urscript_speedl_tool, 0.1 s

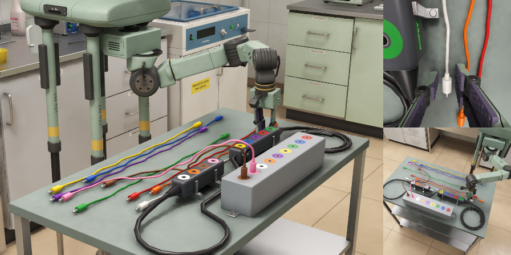R 247 700 1941, 7 99 10, -81 0 58, 26. Base. Camera 1576, 0 33 94, 100 -1 0

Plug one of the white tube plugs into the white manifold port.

speedl(in_tool([0.006, -0.003, 0.019, 0.00, 0.00, 0.00]), a=5)
rq_move(199)
set_base([0.000, 0.000, 0.00])
